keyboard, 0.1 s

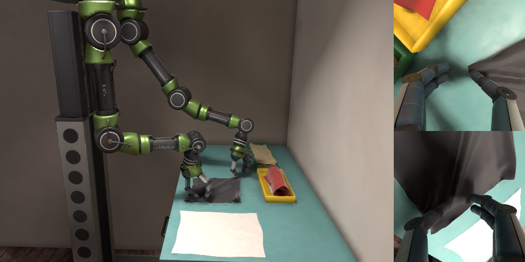R 16 666 1289, 37 91 -15, 84 -40 -36, 36, tips 0 -24 145, 12 28 147, -12 28 147. L 215 668 1524, 16 98 14, -73 21 -65, 40, tips 0 29 145, 12 -28 146, -12 -28 146. Base. Camera 1491, 0 28 96, 100 1 0

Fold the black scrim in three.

R> a4 s2 z10 thumb 0 -2 0 L> z3
